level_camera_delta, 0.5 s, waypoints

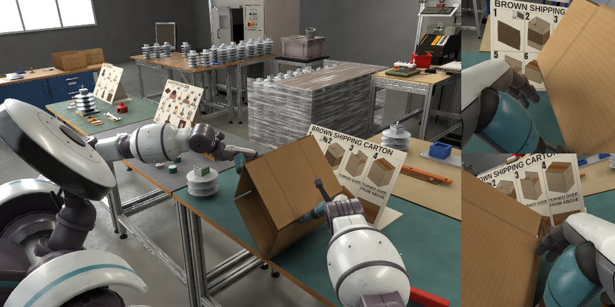R 229 641 959, -48 63 61, 82 7 57, 93, tips 20 3 153, 34 117 155, 9 116 154. L 64 627 1152, 42 77 -48, -73 -3 -68, 90, tips 43 -6 153, 30 -116 155, 6 -117 154. Base. Camera 796, -2 41 91, 100 5 0

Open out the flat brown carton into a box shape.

R478495523507500506502t502497500i500498500m500499500 L519498473491499493507t480507500i500500500m500500500 B500500500
